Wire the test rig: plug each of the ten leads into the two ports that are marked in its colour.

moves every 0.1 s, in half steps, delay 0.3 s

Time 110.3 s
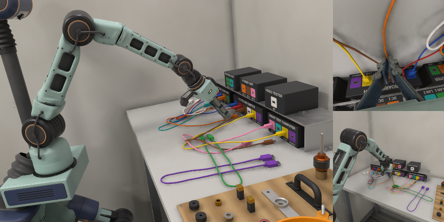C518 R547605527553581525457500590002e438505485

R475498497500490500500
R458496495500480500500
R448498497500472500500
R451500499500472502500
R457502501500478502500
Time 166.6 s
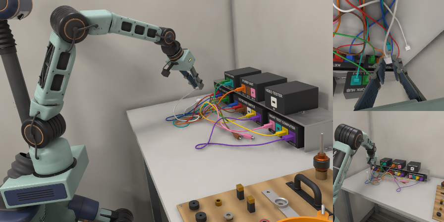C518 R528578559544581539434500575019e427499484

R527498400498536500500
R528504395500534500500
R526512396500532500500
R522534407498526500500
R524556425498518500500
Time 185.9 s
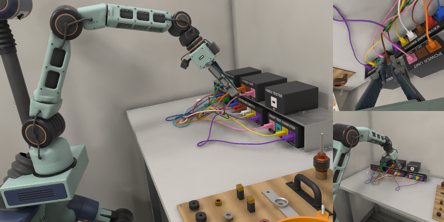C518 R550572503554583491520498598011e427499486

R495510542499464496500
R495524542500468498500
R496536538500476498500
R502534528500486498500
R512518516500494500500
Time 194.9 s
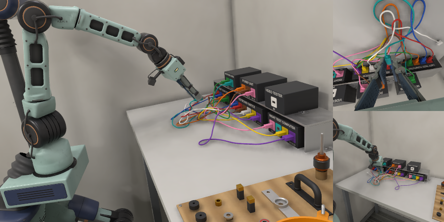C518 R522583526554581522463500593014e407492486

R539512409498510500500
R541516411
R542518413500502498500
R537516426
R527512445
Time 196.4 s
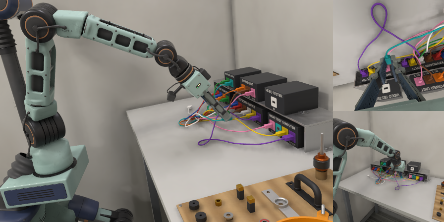C518 R541589483557581513477501597014e421500467

R559524462
R544534469
R529540481
R519528492
R516508500
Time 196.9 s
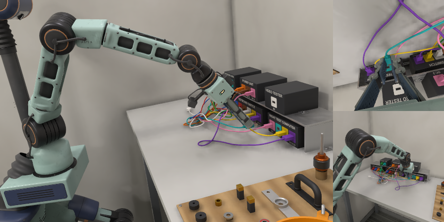C518 R556594473556581514477500597014e435509460

R509500502
R504500501
hold
hold
R526500504
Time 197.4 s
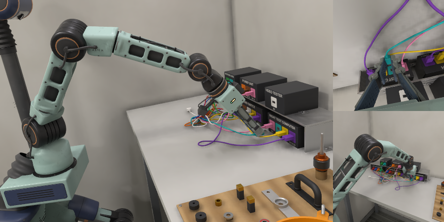C518 R561599472557581513477500597014e439512459

R547500510
R546502512
R533498509
R528498506
R530500506
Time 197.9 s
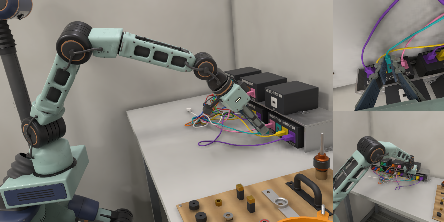C518 R568599474556582513477500597014e445516460

R530500507
R532500507
R530500507
hold
hold
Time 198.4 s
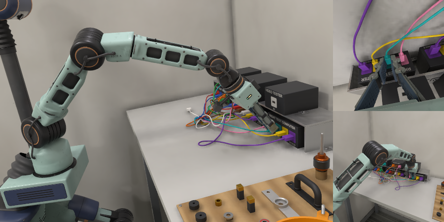C518 R573599475555583513477500597014e450521462

hold
R511500502
R500500500503500495510
R500500500501500496506
hold
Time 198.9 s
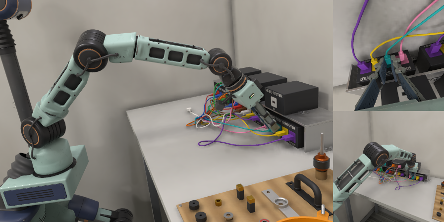C518 R574599475556582513477500597014e450521462

R498500502
R496496499
R485474495
R472450494
R451432501500494500500
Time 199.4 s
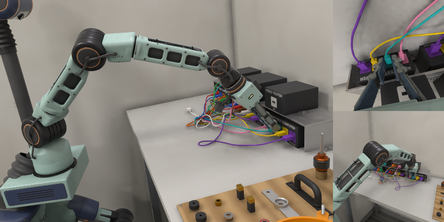C518 R573598475557581513477500597020e449520462

R436432515500488502508e437456485
R434444546500480500500e442462490
R440466577500470500500
R444478597500464502500
R448480596500462502500
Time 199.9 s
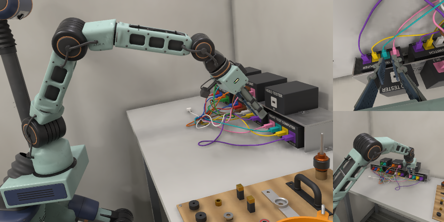C518 R559582481556581519466501594028e435509460

R451484593500462502500
R452486589500460502500
R455492582500460502500
R457498581502460502500
R457502583502460500500
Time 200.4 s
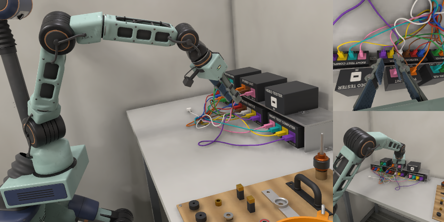C518 R547578504546581535439501579028e430506461

R456504580500460500500
R456504580500462500500
R457506581502462502500
R455508582502460502500
R455512582500462500500
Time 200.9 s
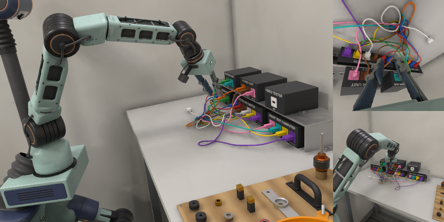C518 R535578526530581550414501551028e433508459

R455530582500462500500
R454550580500462500500
R458564577500464500500e553542509
R458562575500470500500
R464554566502476502500
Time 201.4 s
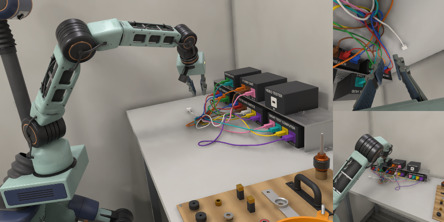C518 R523585549510581557401500517028e443515462

R472538549502484500500
R485522526500492500500
hold
hold
hold
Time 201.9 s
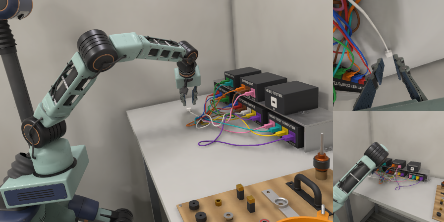C518 R515597564498581558400500497028e453522465

R500508508490502500500
R497516515479504499500
R496522519481504498500
R499522515487504499500
R502522510
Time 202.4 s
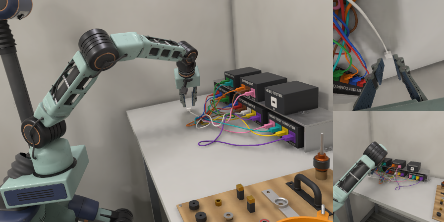C518 R515599566499585552400500499028e453520471

R499516506
R498510500
hold
hold
R502498500500500500472
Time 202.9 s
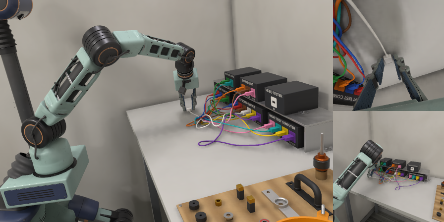C518 R514604568500588548400500500028e454520476

hold
hold
hold
hold
hold
R500498500
